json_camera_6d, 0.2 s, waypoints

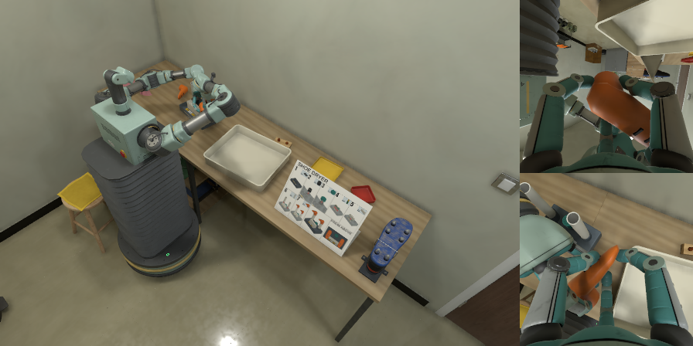R -259 -432 1856, 12 7 99, 69 71 -14, 30, tips 0 -20 146, 20 11 146, -23 14 147. L -321 -369 1865, 21 95 -21, 68 0 73, 40, tips 0 29 146, 24 -14 146, -23 -14 146. Base. Camera 1429, 5 -66 -75
{"right": {"position": [-0.259, -0.432, 1.856], "rotation": [0.710, -0.703, -0.040, 0.693, 0.708, -0.135], "gripper": 0.030, "thumb": [0.000, -0.020, 0.146], "index": [0.020, 0.011, 0.146], "middle": [-0.023, 0.014, 0.147]}, "left": {"position": [-0.321, -0.369, 1.865], "rotation": [-0.698, 0.297, 0.651, 0.683, 0.004, 0.730], "gripper": 0.040, "thumb": [0.000, 0.029, 0.146], "index": [0.024, -0.014, 0.146], "middle": [-0.023, -0.014, 0.146]}, "base": [0.000, 0.000, 0.000]}

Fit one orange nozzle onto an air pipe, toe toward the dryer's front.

{"right": {"position": [-0.259, -0.432, 1.856], "rotation": [0.721, -0.692, -0.039, 0.682, 0.718, -0.137], "gripper": 0.036, "thumb": [0.000, -0.023, 0.146], "index": [0.023, 0.013, 0.146], "middle": [-0.026, 0.015, 0.146]}, "left": {"position": [-0.321, -0.369, 1.864], "rotation": [-0.698, 0.297, 0.652, 0.683, 0.004, 0.730], "gripper": 0.025, "thumb": [0.000, 0.001, 0.132], "index": [-0.009, 0.006, 0.123], "middle": [0.011, 0.006, 0.123]}, "base": [0.000, 0.000, 0.000]}
